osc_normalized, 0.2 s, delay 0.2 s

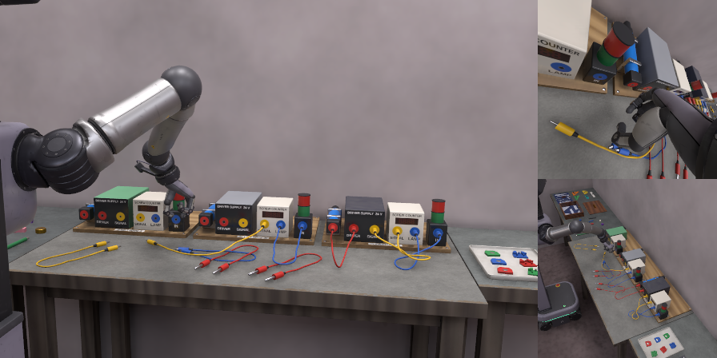R 507 -230 76, -12 13 -98, 72 -67 -18, 11, tips 14 23 91, 14 56 92, 5 37 62, -8 34 55. Base. Camera -897 -689 469, 97 14 -19, 15 -99 1

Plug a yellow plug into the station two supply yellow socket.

[-0.002, 0.017, -0.072, -0.001, 0.010, 0.030, 0.72, 0.000, 0.000, 0.000, 0.000, 0.000, 0.000, 0.000, 0.000, 0.000, 0.000, 0.000, 0.000, 0.000, 0.000, 0.000]
